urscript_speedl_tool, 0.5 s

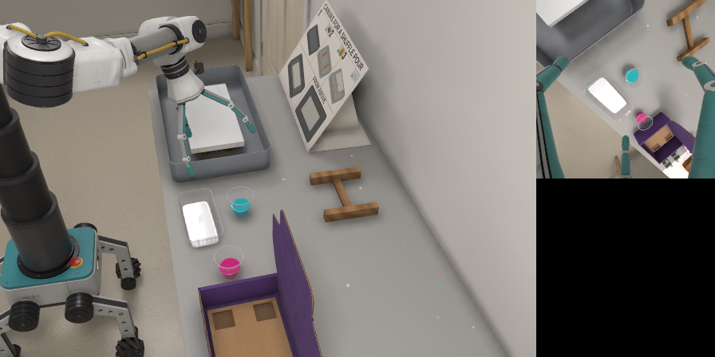R -138 860 1058, 31 95 -11, 60 -28 -75, 175, tips 0 -106 194, 92 53 194, -92 53 194. Base. Camera 1044, 0 67 74, 100 0 0

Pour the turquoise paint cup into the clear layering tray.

speedl(in_tool([0.010, 0.062, 0.125, 0.01, 0.00, -0.02]), a=5)
rq_move(24)
set_thumb([0.000, 0.041, 0.009])
set_index([-0.036, -0.021, 0.008])
set_middle([0.033, -0.019, 0.009])
set_base([0.000, 0.000, 0.000])
